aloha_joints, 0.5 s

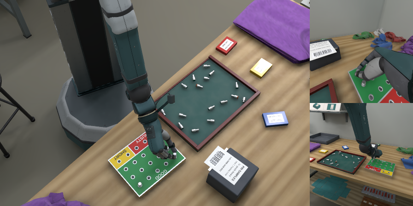R joints -4 82 78 -30 49, 726 82 52, 33 48 -81, 84 -55 2, 1, tips 14 34 124, 16 56 126, 7 45 63. Torso joints 840. Camera 1164 -145 1133, -50 19 -84, 38 93 -1
[-0.069, 1.437, 1.356, -0.530, 0.857, 0.01, 0.014, 0.034, 0.124, 0.016, 0.056, 0.126, 0.007, 0.045, 0.063, 0.840]

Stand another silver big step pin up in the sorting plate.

[-0.067, 1.449, 1.339, -0.517, 0.857, 0.00, 0.015, 0.039, 0.123, 0.017, 0.052, 0.125, 0.007, 0.045, 0.066, 0.840]
